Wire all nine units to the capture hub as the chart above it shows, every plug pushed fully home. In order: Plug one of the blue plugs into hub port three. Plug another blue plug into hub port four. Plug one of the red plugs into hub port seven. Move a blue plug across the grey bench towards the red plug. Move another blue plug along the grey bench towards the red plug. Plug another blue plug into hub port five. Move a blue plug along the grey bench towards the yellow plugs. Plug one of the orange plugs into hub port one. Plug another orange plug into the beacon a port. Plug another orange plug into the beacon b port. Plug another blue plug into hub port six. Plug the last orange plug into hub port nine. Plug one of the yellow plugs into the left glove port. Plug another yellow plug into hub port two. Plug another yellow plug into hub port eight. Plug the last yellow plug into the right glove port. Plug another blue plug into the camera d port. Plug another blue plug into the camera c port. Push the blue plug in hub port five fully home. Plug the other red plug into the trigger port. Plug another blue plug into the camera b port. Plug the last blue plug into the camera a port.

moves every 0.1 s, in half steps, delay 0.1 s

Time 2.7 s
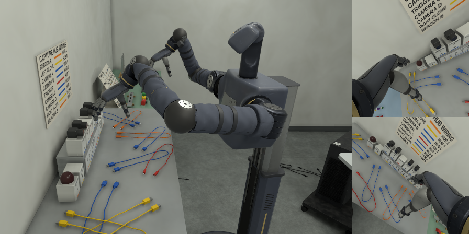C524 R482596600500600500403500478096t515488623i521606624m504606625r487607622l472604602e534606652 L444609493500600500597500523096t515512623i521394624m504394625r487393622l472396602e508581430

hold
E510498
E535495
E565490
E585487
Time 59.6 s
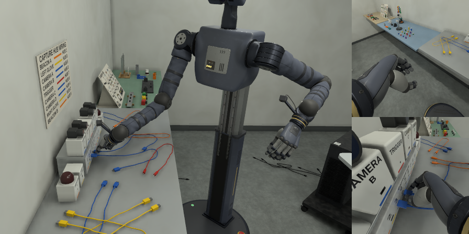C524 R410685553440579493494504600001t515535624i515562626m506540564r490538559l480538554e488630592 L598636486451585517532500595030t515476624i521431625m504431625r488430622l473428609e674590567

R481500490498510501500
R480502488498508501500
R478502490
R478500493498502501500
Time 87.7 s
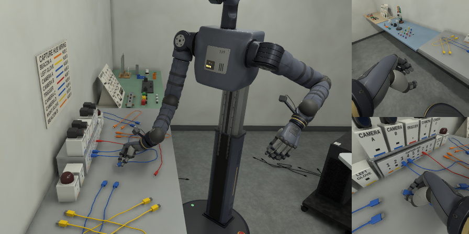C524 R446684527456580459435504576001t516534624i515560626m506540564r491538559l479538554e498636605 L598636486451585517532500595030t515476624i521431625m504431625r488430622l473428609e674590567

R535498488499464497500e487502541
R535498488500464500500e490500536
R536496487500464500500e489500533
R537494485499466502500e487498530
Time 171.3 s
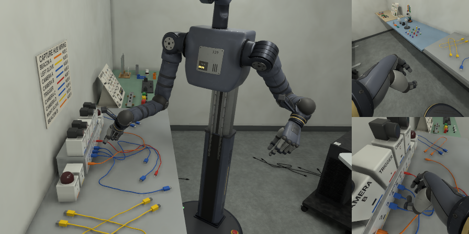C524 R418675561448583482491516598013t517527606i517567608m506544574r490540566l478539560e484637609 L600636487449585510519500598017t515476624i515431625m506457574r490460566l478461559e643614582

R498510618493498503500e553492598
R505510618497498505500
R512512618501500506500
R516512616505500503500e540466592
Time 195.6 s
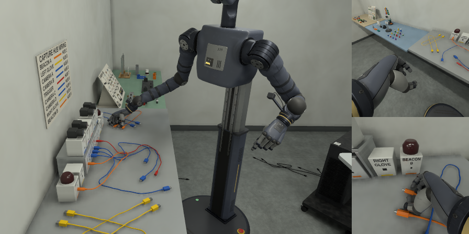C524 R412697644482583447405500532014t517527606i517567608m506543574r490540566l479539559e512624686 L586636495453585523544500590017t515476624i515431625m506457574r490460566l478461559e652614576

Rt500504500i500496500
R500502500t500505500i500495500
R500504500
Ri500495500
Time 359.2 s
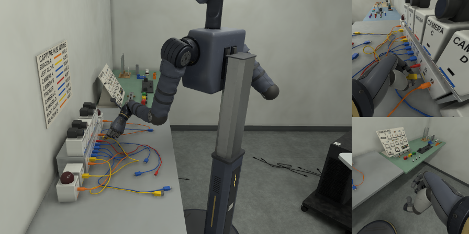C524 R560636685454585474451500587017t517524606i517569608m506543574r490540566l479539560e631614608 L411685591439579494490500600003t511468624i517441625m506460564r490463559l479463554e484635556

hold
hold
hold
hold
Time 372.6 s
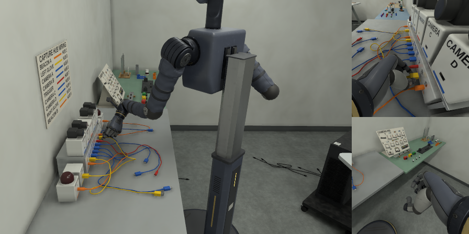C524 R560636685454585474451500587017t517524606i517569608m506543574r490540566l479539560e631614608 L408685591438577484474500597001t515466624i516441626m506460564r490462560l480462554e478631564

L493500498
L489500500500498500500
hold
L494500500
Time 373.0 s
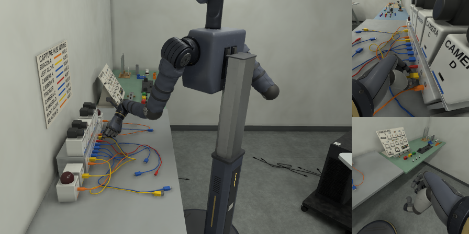C524 R560636685454585474451500587017t517524606i517569608m506543574r490540566l479539560e631614608 L407685591439577484475500597000t514466624i516441626m506460564r490462560l480462554e478631564

hold
hold
L489500500501500502500
L485500501501498502500
L484500502500496500500
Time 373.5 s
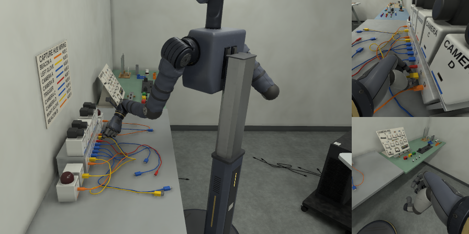C524 R560636685454585474451500587017t517524606i517569608m506543574r490540566l479539560e631614608 L407685591439577484474500597000t514465624i515440626m506460564r490462560l480462554e477631564

L482500503500496500500
L479500502
L478500500501500502500
L480500499
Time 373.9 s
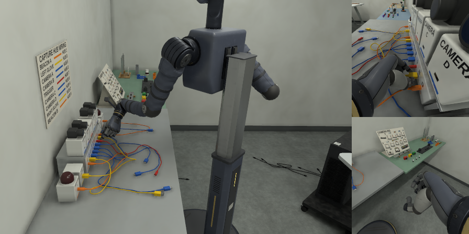C524 R560636685454585474451500587017t517524606i517569608m506543574r490540566l479539560e631614608 L406685591439577482472500596000t512461623i515437627m505460564r490462560l480462554e475629566

hold
hold
L485500501501498502500
L488500502501496502500
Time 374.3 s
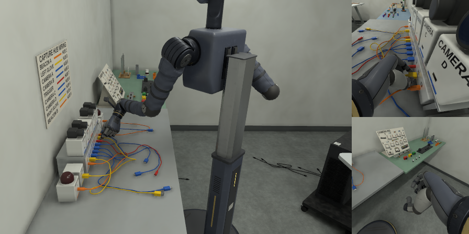C524 R560636685454585474451500587017t517524606i517569608m506543574r490540566l479539560e631614608 L405685591439577481471500596000t511461622i515436627m505460564r490462560l480462554e475629566

hold
L485500501
L483500500
L483500500
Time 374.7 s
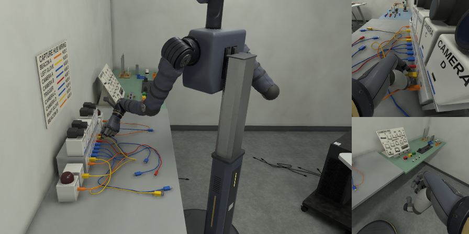C524 R560636685454585474451500587017t517524606i517569608m506543574r490540566l479539560e631614608 L405685591440577480469500595000t511460622i515436627m505460564r490462560l480462554e474628568

L483500500
hold
hold
L485500501501500502500e502498512
L488500502501498502500e506496517
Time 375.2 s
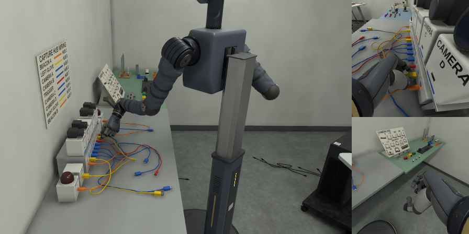C524 R560636685454585474451500587017t517524606i517569608m506543574r490540566l479539560e631614608 L405685591440577480469500595000t510459622i515435627m505460564r490462560l480462554e474628568

hold
L485500501
L483500500
L481500501
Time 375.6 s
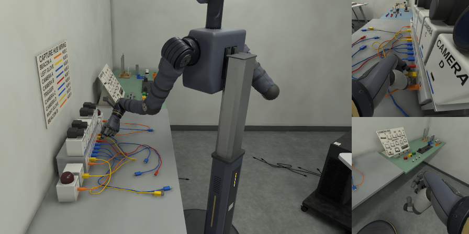C524 R560636685454585474451500587017t517524606i517569608m506543574r490540566l479539560e631614608 L405685591440577479467500594000t510459622i515435627m505460564r490462560l480462554e475628570

L483500500
hold
hold
L496500500501504502500t506482492i505527491l499500500
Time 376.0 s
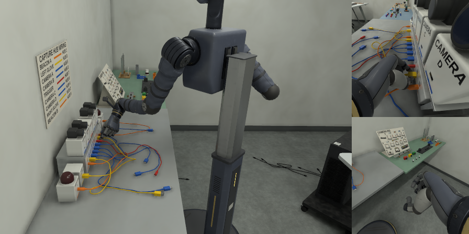C524 R560636685454585474451500587017t517524606i517569608m506543574r490540566l479539560e631614608 L404685591440577479467500594000t510459622i515435627m505460564r490462560l480462554e475627570

L506500500501506502500t500501500i500501500l500500501
L506500498t499501500i499498500l501500500e504510481
L503498497500504500500t498502499i498497499l501500500e495506481
L503500497500506500500t499502499i499496499
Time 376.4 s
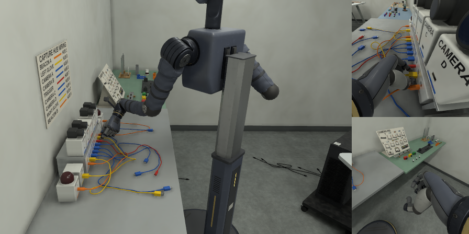C524 R560636685454585474451500587017t517524606i517569608m506543574r490540566l479539560e631614608 L405685591439577481470499595001t511462622i515433627m505460564r490462559l480462554e476629568

L503500497500508500500t501507500i499496499m500500502r500500502l500500501
L502500495500508500500t502509502i499500500m501498506l500500502
L502500493500508500500t503507502i500503499m501498507r500498505l500499504
L501494497t503504502m500497506e514508492
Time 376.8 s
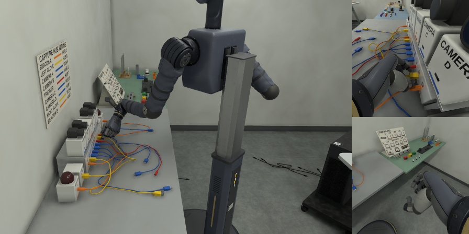C524 R560636685454585474451500587017t517524606i517569608m506543574r490540566l479539560e631614608 L406685591438577484475499597010t512469623i514430626m506459567r490462561l479462556e477631564

L504484499i500503499m500499504r500499502l500499503e514506497
L515470501i500502500m500499504r500499501e514506491
L527460503m500500502r500499501e516508485
L537454503m500499502l500500501e518510480
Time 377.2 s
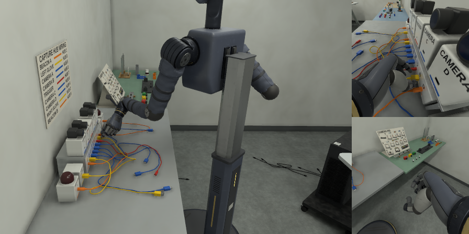C524 R560636685454585474451500587017t517524606i517569608m506543574r490540566l479539560e631614608 L408680591438577485476499597012t514472624i515433626m506457573r491460564l479461559e480632562

L544454503r500500501e519510482
L530474501
hold
hold
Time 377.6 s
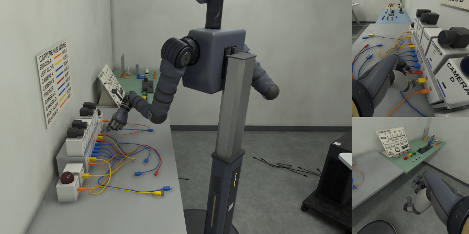C524 R560636685454585474451500587017t517524606i517569608m506543574r490540566l479539560e631614608 L415673591438577486477499597012t514472624i515434626m506457574r491460566l479461560e484634559

L498500501
hold
hold
L508480493503508497500t501504500i500497500e515508484
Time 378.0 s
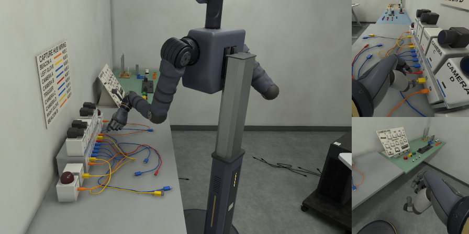C524 R560636685454585474451500587017t517524606i517569608m506543574r490540566l479539560e631614608 L415673591438577485476500597012t514472624i515434626m506457574r491460566l479461560e484634559

L516462485506518493500e530516465
L511460479512526491500e527516447
L503466475515534488500t500501500
L501468474516540485500
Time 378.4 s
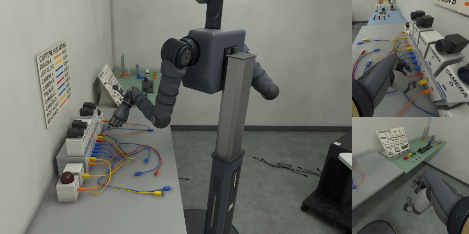C524 R560636685454585474451500587017t517524606i517569608m506543574r490540566l479539560e631614608 L417665588441581500492494599017t515476624i515431626m506457574r491460566l479461560e488637552

L498468473516542485500
L498468473517540487500
L501468474515540488500e497496424
L503468473514542486500
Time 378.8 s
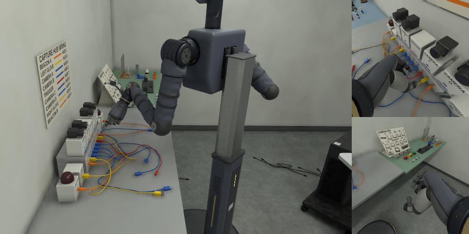C524 R560636685454585474451500587017t517524606i517569608m506543574r490540566l479539560e631614608 L418659584455585527521480596017t515476624i515431626m506457574r491460566l479461560e490638536

L502470471514542486500
L502470471512542487500
L502470471513544489500
L504470471513544489500e490478429
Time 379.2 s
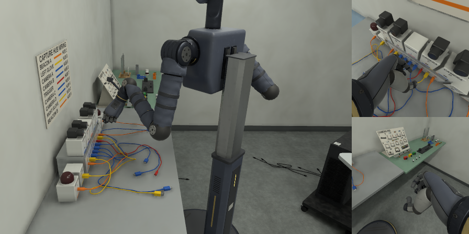C524 R560636685454585474451500587017t517524606i517569608m506543574r490540566l479539560e631614608 L419652578476585548549468581017t515476624i515431626m506457574r491460566l479461560e489636520

L506470470512542487500e489474431
L508470471510542488500
L510472470511544489500
L513472467510546492500
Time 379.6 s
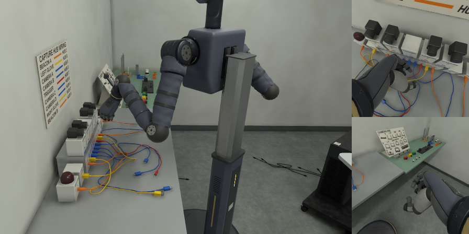C524 R560636685454585474451500587017t517524606i517569608m506543574r490540566l479539560e631614608 L422645572502581558569457558017t515476624i515431626m506457574r491460566l479461560e487630505

L517472466508546493500
L519472465507544495500
L522474462506544500500
L525476460505546507500
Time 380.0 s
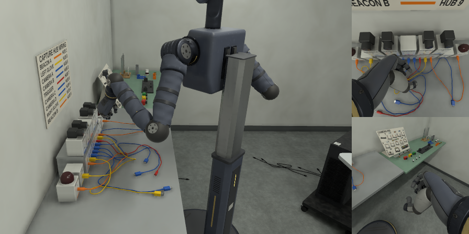C524 R560636685454585474451500587017t517524606i517569608m506543574r490540566l479539560e631614608 L427638564526577558582451529017t515476624i515431626m506457574r491460566l479461560e488624493

L527480460505544513500
L530484461505540519500
L532488460505538524500
L531492463507534529500
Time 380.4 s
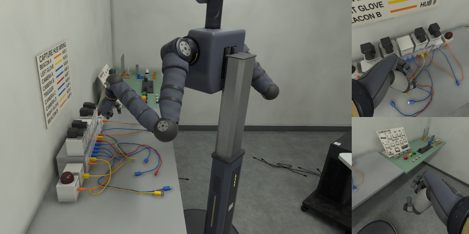C524 R560636685454585474451500587017t517524606i517569608m506543574r490540566l479539560e631614608 L433634555534579551592461498017t515476624i515431626m506457574r491460566l479461560e496617483

L530496465508530533500
L526502467507526536500
L524504467507524536500
L521508464507518529500
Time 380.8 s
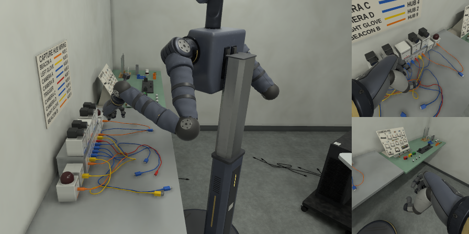C524 R560636685454585474451500587017t517524606i517569608m506543574r490540566l479539560e631614608 L439634547524584548596486476017t515476624i515431626m506457574r491460566l479461560e516613480

L519512465506510521500
L511510479502504512500
hold
hold
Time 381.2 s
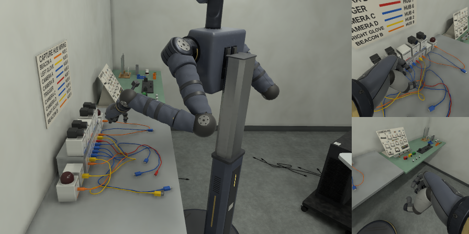C524 R560636685454585474451500587017t517524606i517569608m506543574r490540566l479539560e631614608 L442636541516585549595501469017t515476624i515431626m506457574r491460566l479461560e531609482

hold
L500500500
hold
B499500503
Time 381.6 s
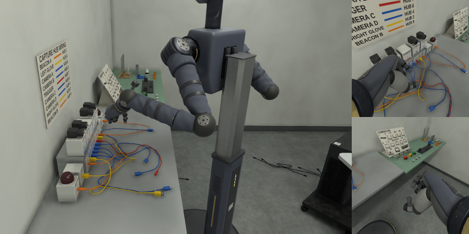C524 R560636685454585474451500587017t517524606i517569608m506543574r490540566l479539560e631614608 L442636542516585549595500469017t515476624i515431626m506457574r491460566l479461560e531609482

B499500509
B498500517
B497500524
B495500531
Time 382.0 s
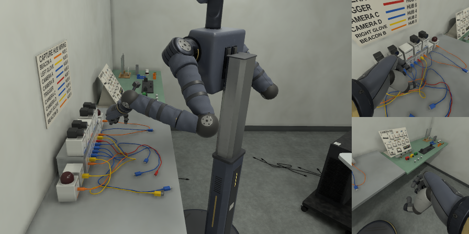C524 R556636685455585473448500586017t517524606i517569608m506543574r490540566l479539560e631614610 L444636537514586550596500472017t515476624i515431626m506457574r491460566l479461560e533609481

R499500498 L501500497 B494500537
B494500543
B493500549
B492500554
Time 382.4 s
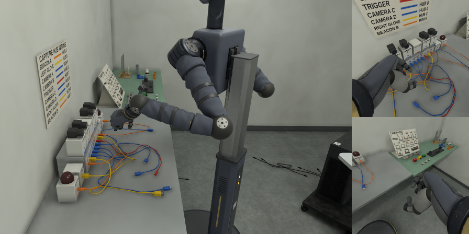C524 R545636682459585468438500579017t517524606i517569608m506543574r490540566l479539560e628614617 L451636523508585551599500484017t515476624i515431626m506457574r491460566l479461560e545609478

R498500500 B492500559
B491499564
B490499568
B489499571
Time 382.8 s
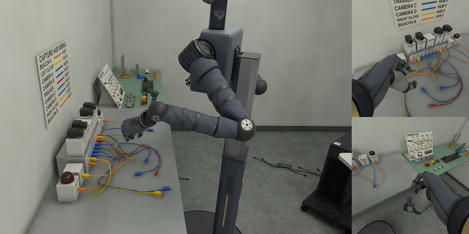C524 R526636677466585460424500566017t517524606i517569608m506543574r490540566l479539560e621614628 L465636502498585552600500503017t515476624i515431626m506457574r491460566l479461560e566609476

B489499574
L502498500 B489499577
B489499579
L500500500 B488499581
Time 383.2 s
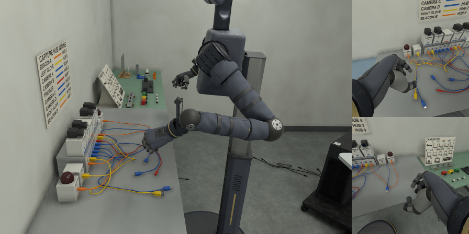C524 R507636665476585454411500546017t517524606i517569608m506543574r490540566l479539560e610614639 L488636481486585550597500526017t515476624i515431626m506457574r491460566l479461560e591609479

B488499582
B488499583
B488499582
B488499581
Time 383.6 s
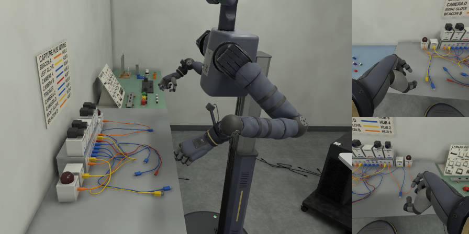C524 R489636648489585449402500522017t517524606i517569608m506543574r490540566l479539560e596614649 L517636465474585545587500550017t515476624i515431626m506457574r491460566l479461560e617609489

B488499580
B489499579
B489499576
B489499572
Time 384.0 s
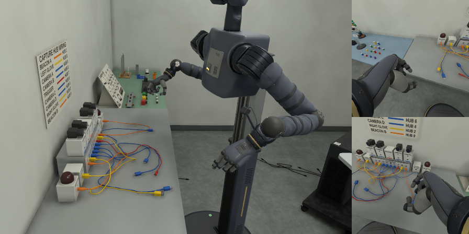C524 R476636627502585448400500497017t517524606i517569608m506543574r490540566l479539560e579614655 L549636457464585537572500569017t515476624i515431626m506457574r491460566l479461560e640609505

B490499569
B491499565
B491499561
B492499556
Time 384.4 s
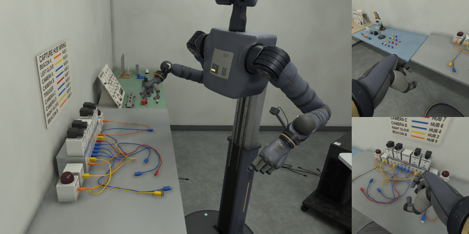C524 R470636608512585449403500477017t517524606i517569608m506543574r490540566l479539560e564614656 L577636456457585529556500583017t515476624i515431626m506457574r491460566l479461560e656609523

B493499550
B494499544
R498500501 L497500499 B494499539
B495499533
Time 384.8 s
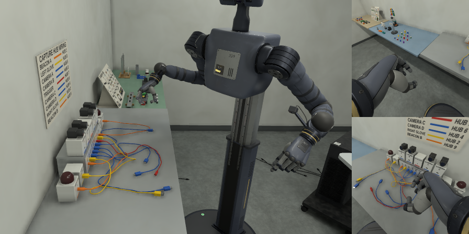C524 R468636593520585452407500462017t517524606i517569608m506543574r490540566l479539560e553614655 L596636459453585522542500591017t515476624i515431626m506457574r491460566l479461560e665609539

B496499526
B497499519
R500500500 B499499513
R501500502 L497500499 B500499506
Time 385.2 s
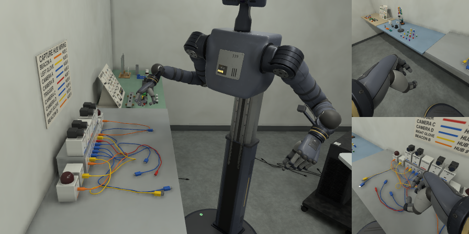C524 R468636586523585453411500455017t517524606i517569608m506543574r490540566l479539560e548614654 L606636462451585518536500593017t515476624i515431626m506457574r491460566l479461560e669609547

hold
hold
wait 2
E488500
E462500
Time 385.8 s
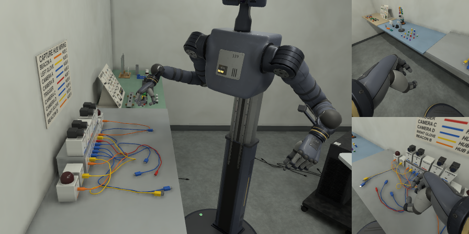C524 R468636586524585453411500455017t517524606i517569608m506543574r490540566l479539560e547614654 L606636462451585518535500594017t515476624i515431626m506457574r491460566l479461560e669609548

E428500
E401500
E390500
E398500
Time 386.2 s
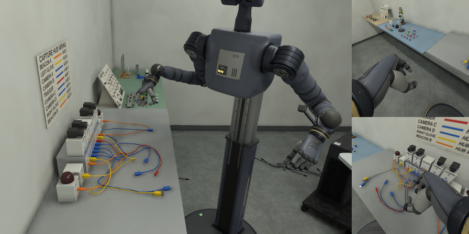C524 R468636586524585453411500455017t517524606i517569608m506543574r490540566l479539560e547614654 L606636462451585518535500594017t515476624i515431626m506457574r491460566l479461560e669609548

E424500
hold
hold
hold
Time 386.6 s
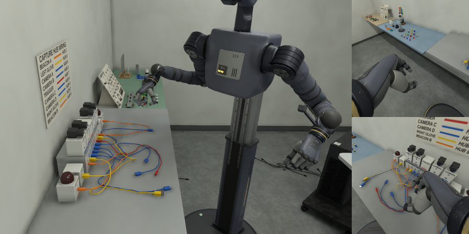C524 R468636586524585453411500455017t517524606i517569608m506543574r490540566l479539560e547614654 L606636462451585518535500594017t515476624i515431626m506457574r491460566l479461560e669609548

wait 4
Rt500500501i499501501
Rt501495508i498507509
Rt502483516i498521516
Rt500472516i499527514
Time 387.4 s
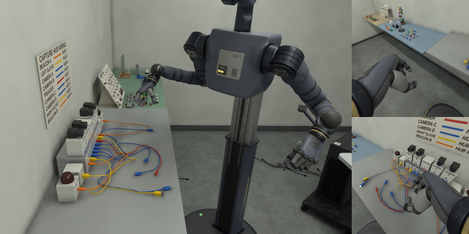C524 R468636586524585453411500455019t517523608i516571611m506543574r490540566l479539560e547614654 L606636462451585518535500594017t515476624i515431626m506457574r491460566l479461560e669609548

Rt500471509i500527506
Rt498479501
Rt498490499
Rt498496499
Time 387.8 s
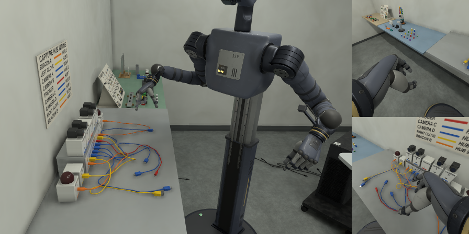C524 R468636586524585453411500455067t517492624i515604624m506543574r490540566l479539560e547614654 L606636462451585518535500594017t515476624i515431626m506457574r491460566l479461560e669609548

hold
hold
R491514476t500512501i500493501
R484530452500498500500t500517502i500489502
R487538430499492502500t500516501i500488501
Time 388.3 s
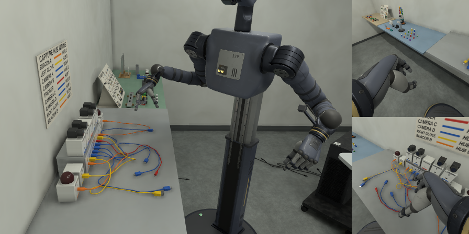C524 R467637584524585453411500455068t515490623i515603624m506543574r490540566l479539560e546615653 L606636462451585518535500594017t515476624i515431626m506457574r491460566l479461560e669609548

R496542415498488503500t499513500i500487500
R504542404498482503500t500512500i500489500
R514542400498476503500t500514500i500489500
R518542400499472502500t500513500i500488500e453536453
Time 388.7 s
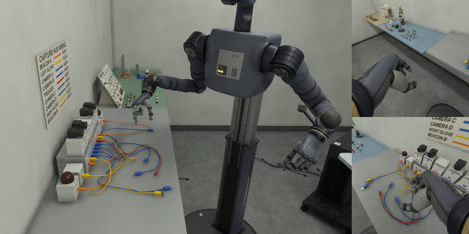C524 R466646565527585455416498446040t515510624i515587625m506543574r490541566l479539560e537623645 L606636462451586518535500594017t515476624i515431626m506457574r491460566l479461560e669609548

R521542399499468502500t500510500i500488500
R519542398500466500500t500507500i500488500
R518544400501464498500t501507498i501490498m500500499l500500499
R515546401502460497500t500501500i500497500m500501500l501500500
